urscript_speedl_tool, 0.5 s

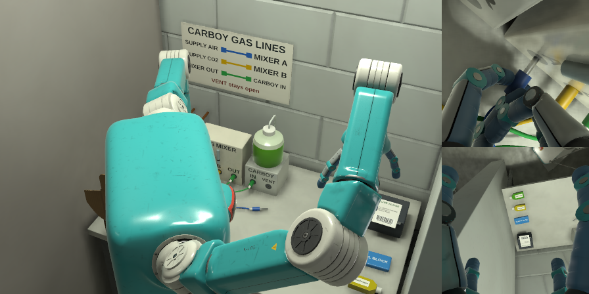R 248 718 788, 0 100 0, -17 0 99, 126, tips 0 -73 123, 72 0 123, 0 72 123, -72 0 123. L -98 1387 1559, 21 90 38, 43 -43 79, 0, tips 0 -23 79, 10 0 121, 0 6 96, -12 0 121. Base. Camera 1426, -1 63 78, 100 2 0

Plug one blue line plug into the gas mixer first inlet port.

speedl(in_tool([0.000, 0.000, 0.000, 0.00, 0.00, 0.00]), a=5) # right
rq_move(0) # right
set_thumb([0.000, 0.000, 0.000]) # right
set_index([0.000, 0.000, 0.000]) # right
set_middle([0.000, 0.000, 0.000]) # right
set_ring([0.000, 0.000, 0.000]) # right
speedl(in_tool([-0.001, 0.011, 0.005, 0.00, 0.00, 0.00]), a=5) # left
rq_move(255) # left
set_thumb([0.000, 0.000, 0.000]) # left
set_index([0.000, 0.000, 0.000]) # left
set_middle([0.000, 0.000, 0.000]) # left
set_ring([0.000, 0.000, 0.000]) # left
set_base([0.000, 0.000, 0.000])
